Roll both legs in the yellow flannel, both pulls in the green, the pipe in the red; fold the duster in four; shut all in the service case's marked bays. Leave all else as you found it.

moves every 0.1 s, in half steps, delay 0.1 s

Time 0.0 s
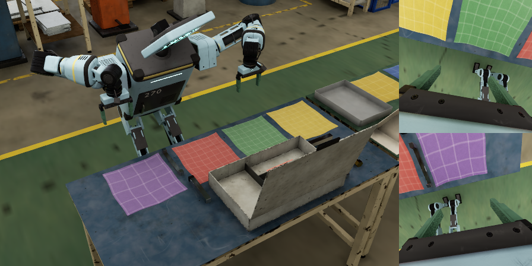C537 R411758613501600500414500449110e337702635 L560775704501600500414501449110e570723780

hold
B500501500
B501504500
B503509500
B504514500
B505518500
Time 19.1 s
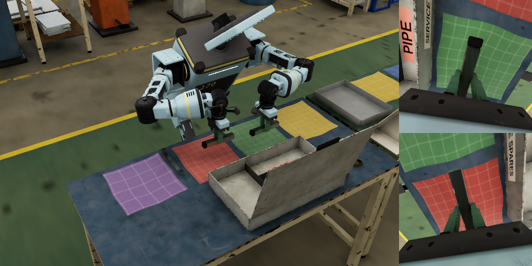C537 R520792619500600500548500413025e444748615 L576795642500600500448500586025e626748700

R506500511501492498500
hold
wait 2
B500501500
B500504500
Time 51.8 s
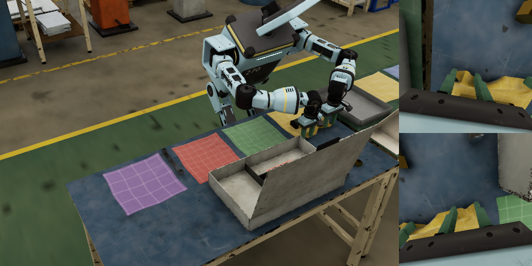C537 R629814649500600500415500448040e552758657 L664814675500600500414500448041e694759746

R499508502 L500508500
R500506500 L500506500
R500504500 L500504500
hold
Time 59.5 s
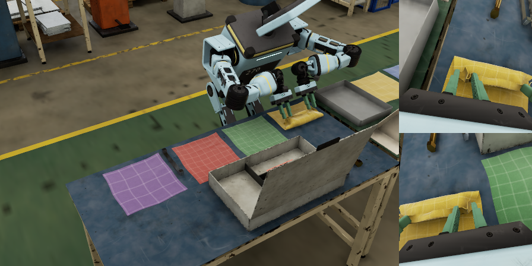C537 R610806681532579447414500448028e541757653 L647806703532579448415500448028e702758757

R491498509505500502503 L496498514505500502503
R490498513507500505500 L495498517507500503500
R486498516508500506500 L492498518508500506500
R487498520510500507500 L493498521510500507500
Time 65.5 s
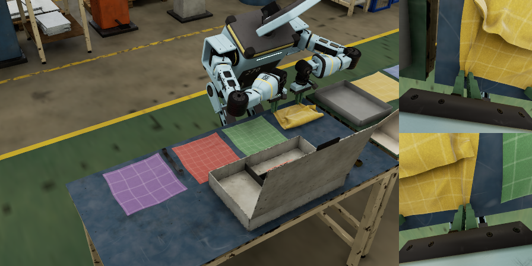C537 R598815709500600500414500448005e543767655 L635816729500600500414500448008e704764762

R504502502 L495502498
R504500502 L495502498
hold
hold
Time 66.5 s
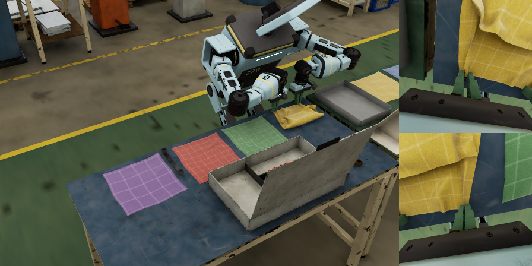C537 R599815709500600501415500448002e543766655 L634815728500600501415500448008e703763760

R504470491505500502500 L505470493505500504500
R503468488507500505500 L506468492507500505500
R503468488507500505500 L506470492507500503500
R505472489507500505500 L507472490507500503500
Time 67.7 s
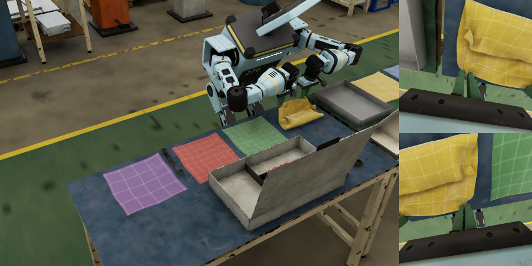C537 R603799700490598516415500448002e542759654 L639799720491598516414500448008e703756758

R513486475508500506500e501478498 L512486477508500506500
R514486473508500506500e503468497 L513488475509500504500
R514488473510500507500e505476498 L513488475509500504500e491490485
R515488472510502507500 L512490473511500505500e496478489
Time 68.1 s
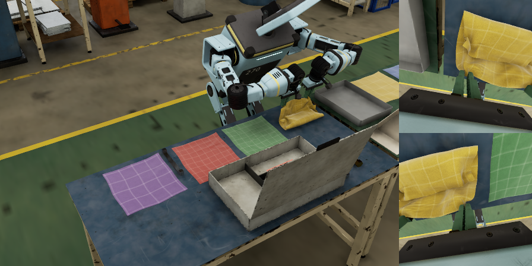C537 R606795694486596523415500448002e543754653 L642796715486596524414500449008e702754756

R517490471508502506500 L515492472510500507500e494472489
R515494472508500506500e510488502 L514492473508500506500e491484485
R514496473509500504500e510478502 L514494473509498504500e491494485
R514498473509500504500e512486503 L513500475509500504500e489488484
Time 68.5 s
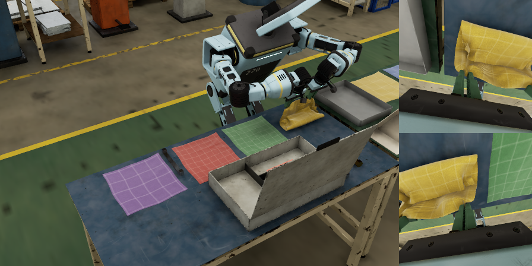C537 R609793688482594530414500448002e545752654 L644794709482594530414500449008e700751753

R514502473508500506500e515498505 L513502475508500506500e489482484
R513506475508500506500e517504505 L513504475508500506500e489490484
R512510477508500506500e515496505 L511508474509500504500
R512510477507500505500e515486505 L511510476507500503500
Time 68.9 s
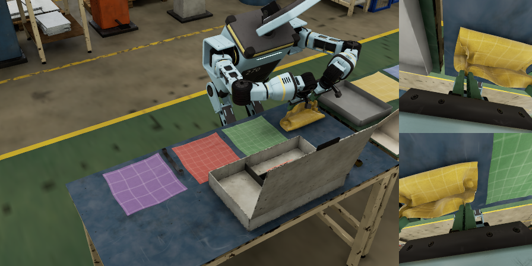C537 R612794682478591536414500448002e548751655 L647794704478591536414500448008e698748750

R513512475507500503500e515492505 L510512478507500503500e486498483
R512512477507500503500 L511512481507500503500e486492483
R512512479505500504500 L512510479505500504500e486494483
R511512481505500504500 L511512481505500504500e486502483
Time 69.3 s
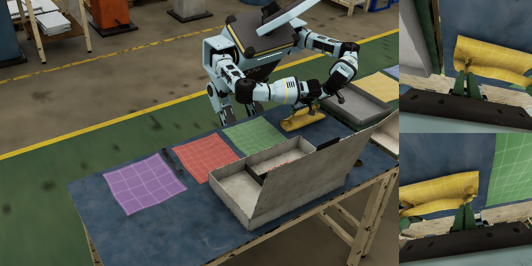C537 R615796677475587542415500448002e553750656 L650797698475587542414500448008e694748745

R511514481505500502500 L510514483505500502500e487506485
R510516483507500503500e516502507 L510514483507500503500
R509516480507500505500e522492510 L511514481507500503500
R511514481505500504500e524496511 L510516483505500502500
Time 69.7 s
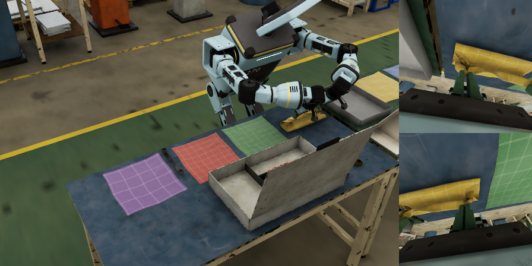C537 R617799673472584546415500448002e557751658 L652799694472584546414500448008e690750741

R510516483504500502500 L509518484505500502500e483504484
R508516486504500502500 L508514486504500502500e483498484
R508512488504500502500 L506510487504500502500e485496489
R506508492 L504508491
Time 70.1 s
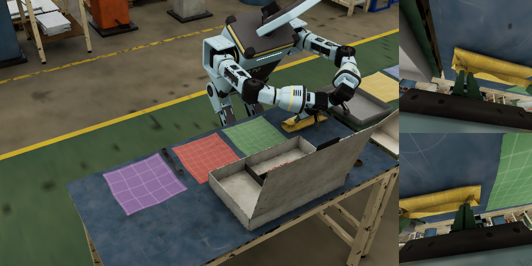C537 R619803669470582549415500448002e560752659 L654803691471582549414500448008e687750738

R502508495501500503500 L504508495
R502502496 L502502496500500500500
hold
hold
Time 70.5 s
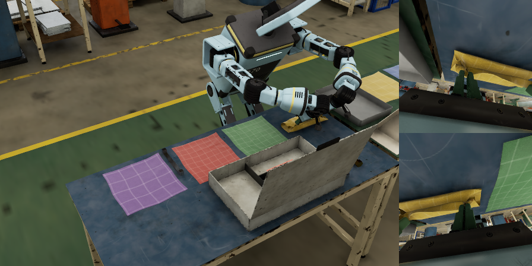C537 R620804668469581550415500448002e563753661 L655804690470581550414500448008e685750737

hold
R498500504 L498500504
R498500505499500497500 L497500507498500499500
R493500510495500496500 L495502511495500498500
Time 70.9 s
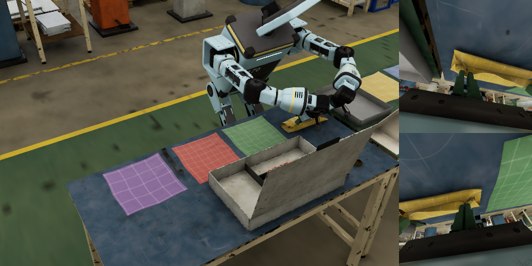C537 R620804669470582549415500448002e562753660 L654804691470581550414500448008e686750737

R492500514493502497500 L492502514491500496500
R490502517492502494500 L490502517492500494500
R488502521490500493500 L489500519490500493500
R488500521490500493500 L489500519489500495500
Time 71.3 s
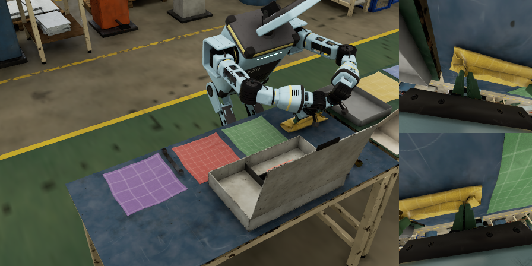C537 R618804672474586544414500448002e556752657 L652804694474586544414501448008e691749742

R488500521492500494500 L489500519491500496500
R488500521492500494500 L489502519492500494500
R488500521491500496500 L487502520492500494500e517486521
R486500522491500496500 L486502522491500496500
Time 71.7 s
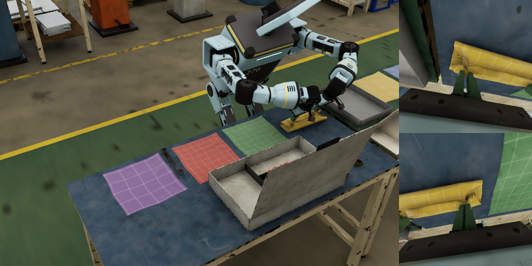C537 R615804676477589538414500448002e552751656 L650805698477589539414500448008e694748745

R485502524490500493500e479486493 L488500523489500495500
R487500525490500493500 L488500523489500495500
R487500525492500494500 L488500523490500493500
R487502525492500494500 L488502523492500494500
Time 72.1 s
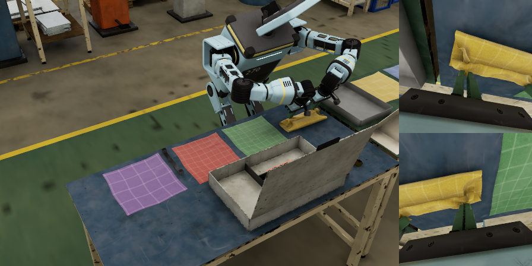C537 R612805682481593531415500448002e547749654 L647805703481593531414500448008e698745749

R487500525492500494500 L488502523491500496500
R488500523491500496500 L487502525491500496500
R488502523491500496500 L489500524492500494500
R487502525492500494500 L488500523493500495500
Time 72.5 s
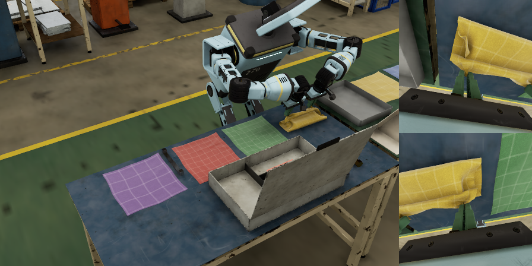C537 R610805687485596525415500448002e544747653 L644805708485596525414500448008e700744753

R487502525493500495500 L488502521493500497500
R488502523493500495500 L489502524493500497500
R488504523493500497500 L489502524493500497500
R488504523493500497500 L488504523493500495500
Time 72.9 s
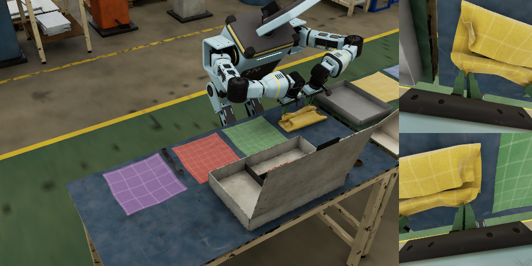C537 R606806693489598518415500448002e542746653 L641805714488598518414500448008e702743756

R487502525493500495500 L490504522492500494500e505488509
R488502523493500495500 L490504522491500496500
R489504524493500495500e500488500 L490504522493500497500
R490506522492500494500 L488506521493500495500
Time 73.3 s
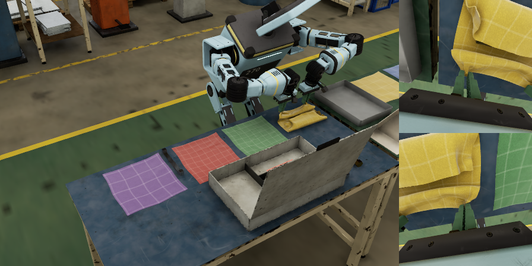C537 R604806697492599514415500448002e541746653 L639806718492599513414500448008e703742758

R488508523491500496500 L488508521492500494500
R488512523492500494500 L488510521490500493500
R488514523490500493500 L490514522490500493500
R488514521490500493500 L490516522491500496500
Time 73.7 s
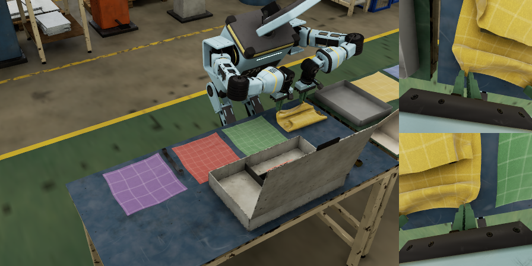C537 R601809703497600506415500448002e542744653 L637809723497600505414500448008e703742758

R491516520491500496500 L491516520493500497500
R492516518495502498500 L493514516493500497500
R494514515496500498500 L494514513
R495512511 L495512511
